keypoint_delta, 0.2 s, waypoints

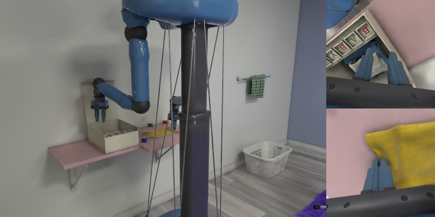R 76 537 1765, -4 100 -3, -80 -5 -59, 4. L -391 357 1380, -6 100 7, -99 -6 13, 30. Base. Camera 556, 0 21 98, 100 1 0

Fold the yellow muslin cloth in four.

R499502497496499497503499502 L500500501
